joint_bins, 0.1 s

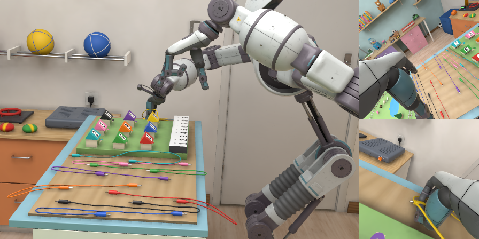R joints 98 55 -89 118 41 -107 151, 660 -314 8, 22 2 -98, 10 -100 0, 0, tips 24 47 134, 27 77 135, 9 54 92. L joints -56 69 117 134 95 -79 25, 428 499 386, 0 0 -100, -100 0 0, 83, tips 21 14 152, 22 -125 154, 8 -55 93. Torso joints 398. Base. Camera 307 1909 688, 8 -96 -28, -99 -10 5

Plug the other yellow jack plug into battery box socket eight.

128 128 128 128 128 128 128 0 128 129 128 128 127 128 128 128 126 128 128 128 128 128 128 128 178 128 128 128 128 128 128 128 128 128 128 128 128 128
